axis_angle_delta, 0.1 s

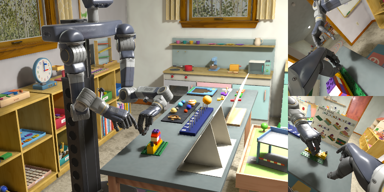R 412 -228 892, 7 40 -92, 93 31 20, 54, tips 16 0 125, 15 94 125, 6 44 74, -10 40 66, -21 39 59. L 417 -99 831, 7 -38 -92, 11 92 -37, 7, tips 15 -37 123, 23 -59 124, 6 -59 124, -10 -43 56, -22 -42 51. Base. Camera 1317 -1365 1444, -56 79 -27, 82 57 -3

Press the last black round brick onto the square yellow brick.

right position: -0.8 -3.5 0.9; rotation: -0.35 -0.88 -0.32 1.6; gripper: 5.4; thumb: 0.0 0.0 0.0; index: 0.0 0.0 0.0; middle: 0.0 0.0 -0.1; ring: 0.0 0.0 0.0; little: 0.0 0.0 0.0
left position: 2.7 -2.3 -0.1; rotation: 0.69 -0.37 -0.62 3.3; gripper: 0.0; thumb: 0.1 -1.6 -0.6; index: -0.2 0.8 -0.3; middle: 0.0 0.8 -0.4; ring: 0.0 0.0 0.0; little: 0.0 0.0 0.0
base: 0.0 0.0 0.0
